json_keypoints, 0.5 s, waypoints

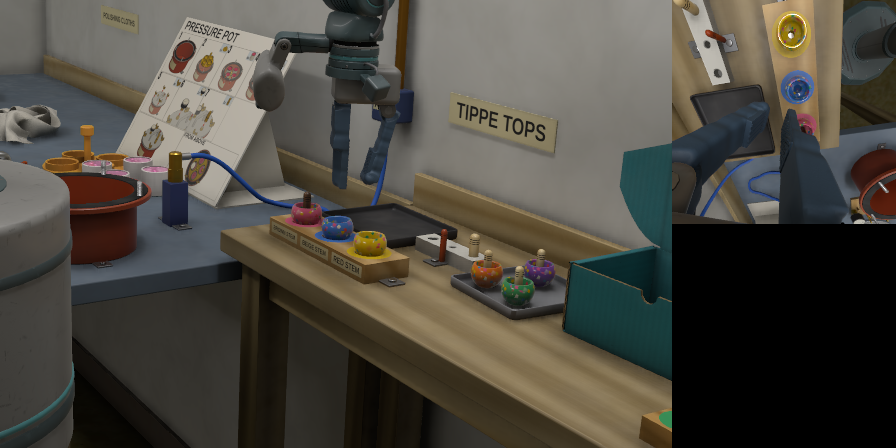R 588 -107 94, -1 1 -100, -71 71 1, 20. Camera -554 -955 442, 77 58 -28, 61 -79 5
{"arm": {"points": [589.2, -108.3, 214.2, 602.3, -121.4, 94.0, 574.1, -93.2, 94.4]}}

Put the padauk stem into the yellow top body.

{"arm": {"points": [617.2, -228.2, 199.0, 632.3, -239.8, 78.9, 600.7, -215.4, 79.2]}}
